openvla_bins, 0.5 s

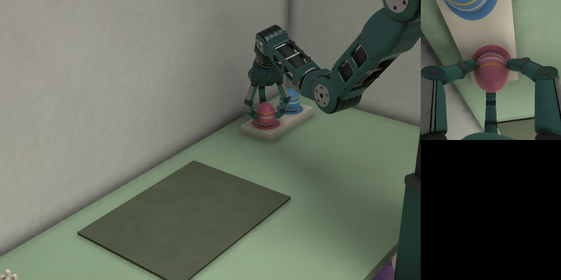R 154 -81 1882, 3 89 46, 11 46 -88, 55, tips 0 -36 152, 32 18 152, -31 18 152. Base. Camera 869, -3 -89 -46

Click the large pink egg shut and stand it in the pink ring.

127 97 112 128 128 128 146 128 118 128 137 133 128 119 134 128 128 128 128
